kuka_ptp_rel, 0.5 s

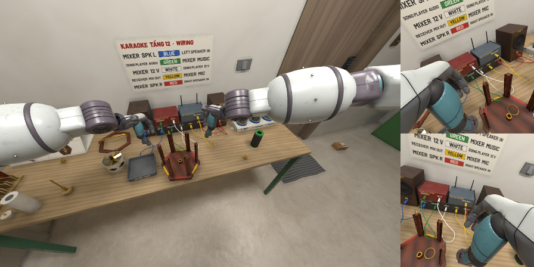R joints 111 45 -113 127 47 -58 104, 595 -34 304, 1 29 -96, 100 -1 1, 55, tips 22 20 153, 30 94 155, 6 96 155. L joints 92 73 -95 129 50 -56 79, 573 247 274, 2 -26 -97, -100 -9 0, 56, tips 21 -19 153, 29 -95 155, 6 -96 154. Torso joints 558. Base. Head 0 45. Camera 122 0 741, 71 0 -71, 0 -100 0

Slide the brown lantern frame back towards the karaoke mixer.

R: PTP_REL {A1 -3.42, A2 -3.79, A3 -0.48, A4 -1.32, A5 -2.84, A6 -0.10, A7 -0.59}
R: GRIP(53.0)
R: SET_thumb({thumb_x 0.0, thumb_y -0.5, thumb_z 0.0})
R: SET_index({index_x 0.0, index_y 2.2, index_z 0.0})
L: PTP_REL {A1 -1.26, A2 -0.67, A3 -0.27, A4 0.01, A5 -1.70, A6 0.12, A7 1.00}
L: GRIP(53.3)
L: SET_thumb({thumb_x 0.0, thumb_y -3.3, thumb_z 0.0})
L: SET_index({index_x 0.0, index_y 0.2, index_z 0.0})
L: SET_middle({middle_x 0.0, middle_y 1.6, middle_z 0.0})
